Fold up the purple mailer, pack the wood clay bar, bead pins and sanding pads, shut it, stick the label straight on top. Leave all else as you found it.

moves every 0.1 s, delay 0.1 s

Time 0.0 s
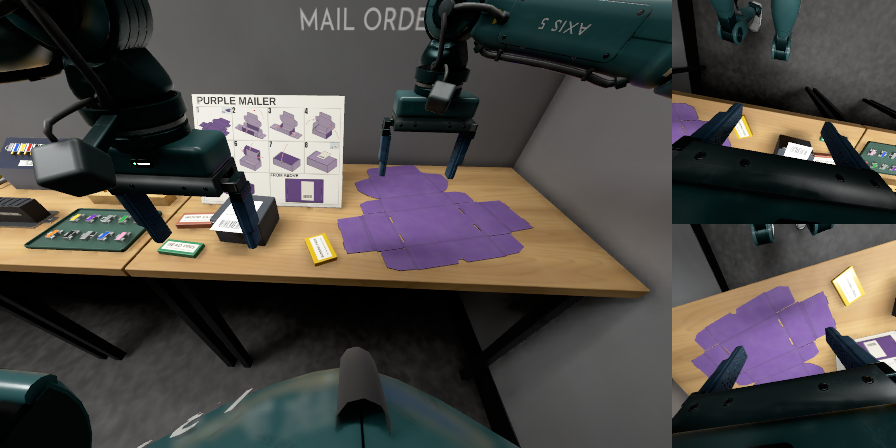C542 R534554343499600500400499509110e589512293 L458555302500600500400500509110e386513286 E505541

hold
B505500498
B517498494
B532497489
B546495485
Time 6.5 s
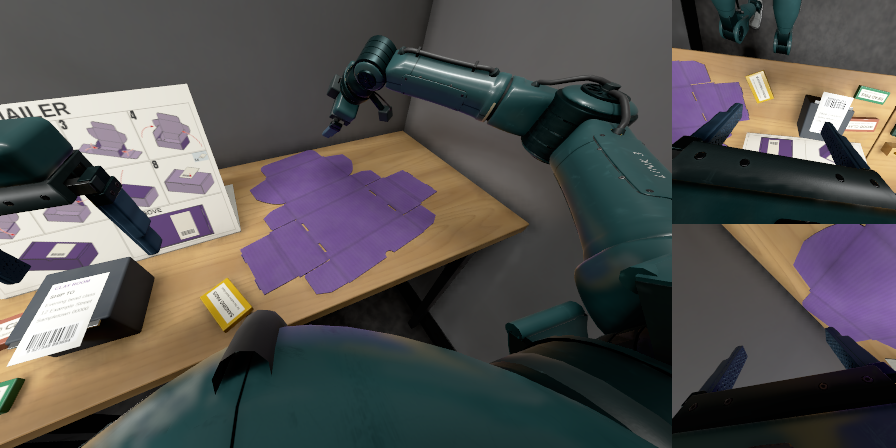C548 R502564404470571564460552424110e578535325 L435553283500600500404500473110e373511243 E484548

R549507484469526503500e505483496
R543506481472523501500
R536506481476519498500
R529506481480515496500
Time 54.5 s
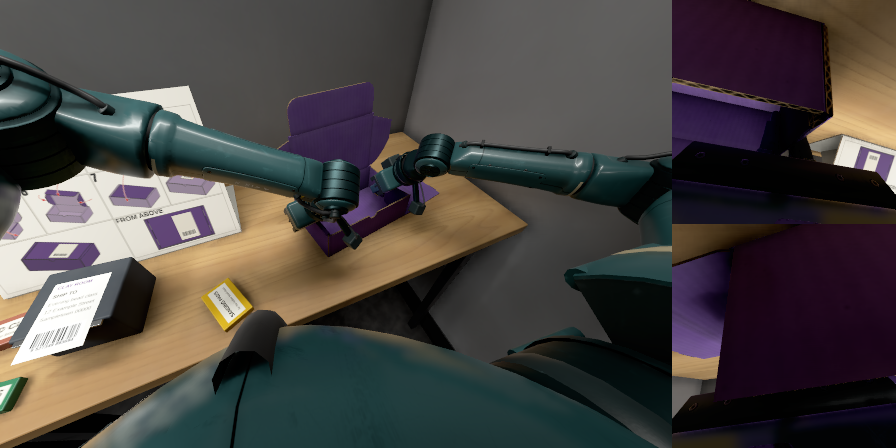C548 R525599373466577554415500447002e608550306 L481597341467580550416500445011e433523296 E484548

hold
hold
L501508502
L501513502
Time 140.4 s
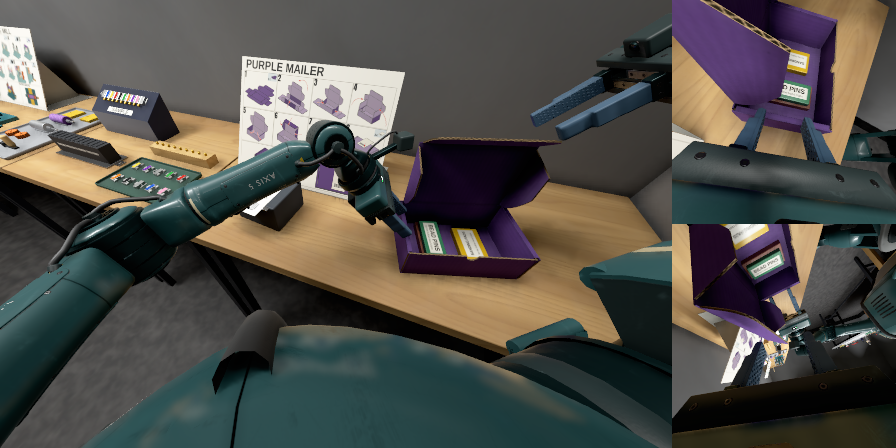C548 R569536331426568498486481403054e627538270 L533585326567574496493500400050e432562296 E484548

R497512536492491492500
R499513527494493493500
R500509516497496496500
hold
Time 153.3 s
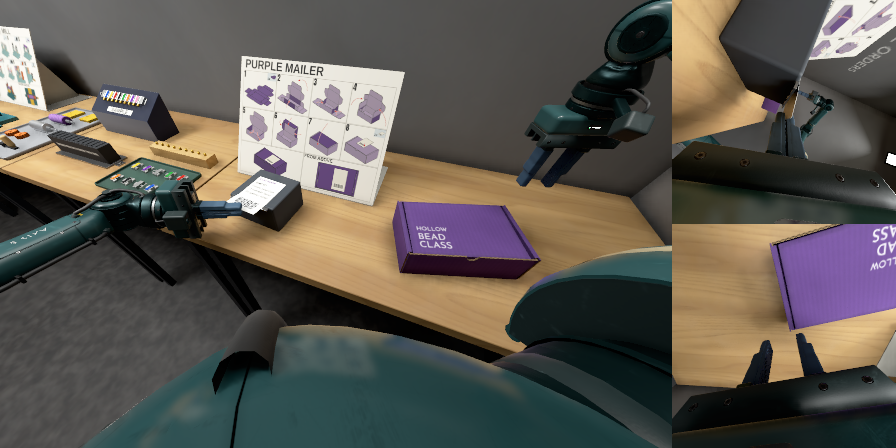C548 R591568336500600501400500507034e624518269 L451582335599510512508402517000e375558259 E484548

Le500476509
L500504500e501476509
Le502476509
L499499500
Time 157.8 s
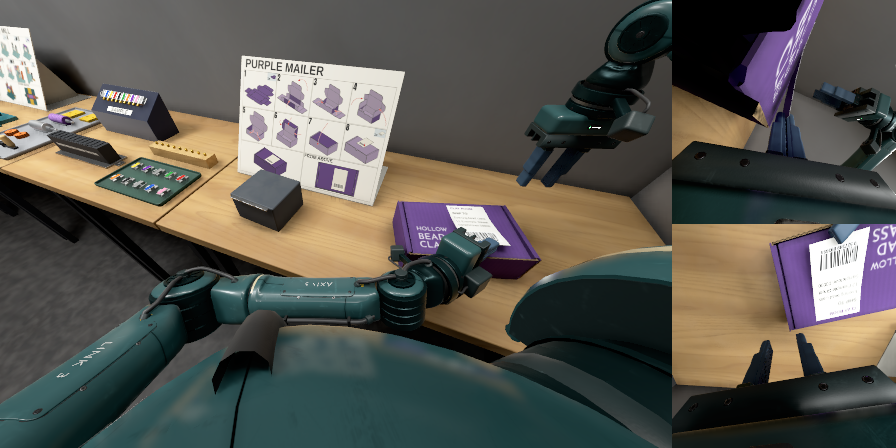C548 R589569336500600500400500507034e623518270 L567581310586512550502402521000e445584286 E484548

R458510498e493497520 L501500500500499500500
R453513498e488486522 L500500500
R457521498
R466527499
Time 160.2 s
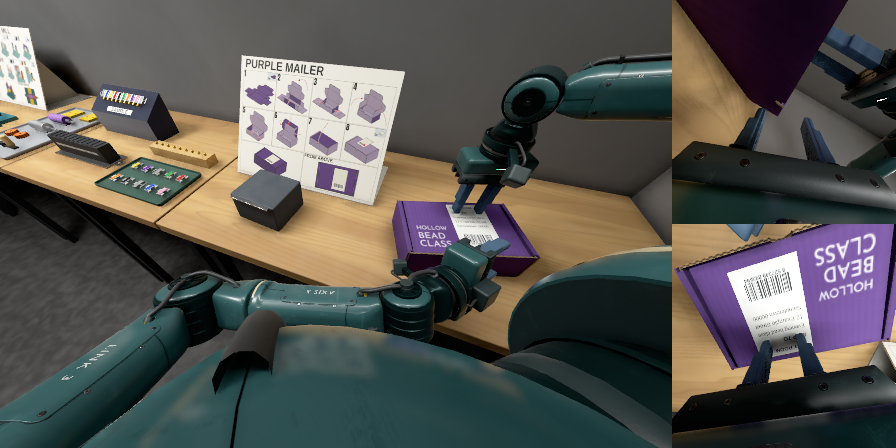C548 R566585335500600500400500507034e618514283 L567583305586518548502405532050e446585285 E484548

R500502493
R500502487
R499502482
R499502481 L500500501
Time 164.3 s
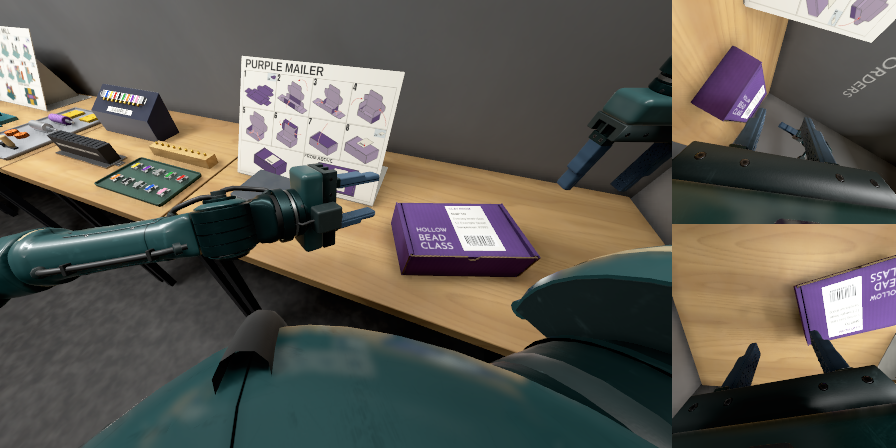C548 R597558321500600500400500507070e622508250 L514562321586518548502405532050e393558280 E484548

hold
hold
hold
hold
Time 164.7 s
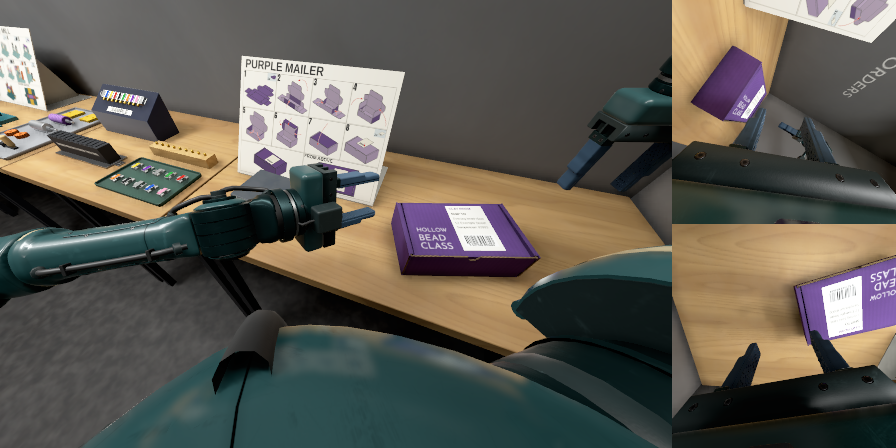C548 R597558321500600500400500507070e622508250 L514562321586518548502405532050e393558280 E484548

hold
hold
hold
hold
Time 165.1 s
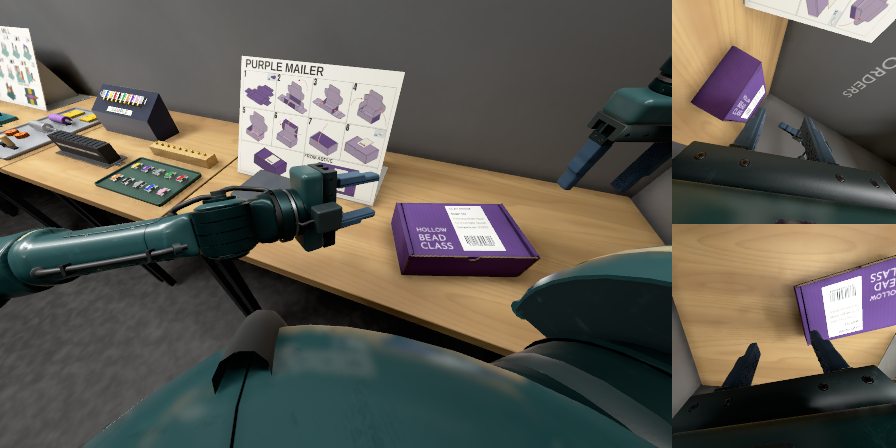C548 R597558321500600500400500507070e622508250 L514562321586518548502405532050e393558280 E484548

done
